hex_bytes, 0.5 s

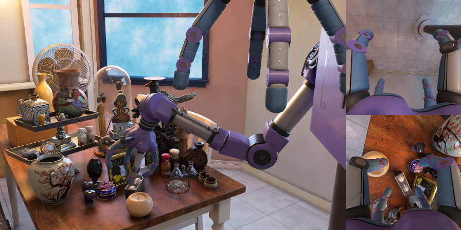R -163 521 1151, -38 92 5, -19 -14 97, 116, tips 0 -68 179, 68 0 179, 0 68 179, -68 0 179. L 121 73 450, 0 100 0, 12 0 99, 195, tips 0 110 179, 110 0 179, 0 -110 179, -110 0 179. Camera 666, 0 26 97, 100 0 0

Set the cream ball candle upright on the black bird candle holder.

5C550486483F7AB3ED675800800800800800800800800800800800800800800800800800800000800800800800800800800800800800800800
